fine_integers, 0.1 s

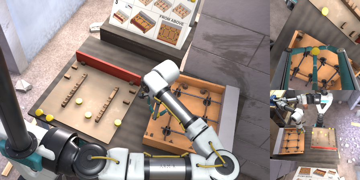R 440 -308 122, 0 0 -100, 100 8 0, 26, tips 0 -17 199, 18 11 199, -18 10 199. Base. Camera -237 -400 1243, 55 16 -82, 37 -93 6
43986,-30782,12199,21301,23087,21,2607,0,-1738,19855,1785,1080,19924,-1750,982,19939,0,0,0

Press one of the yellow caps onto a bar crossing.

43867,-38089,12155,21287,23060,-78,1149,0,-933,19650,436,204,19466,-343,254,19479,0,12,-3
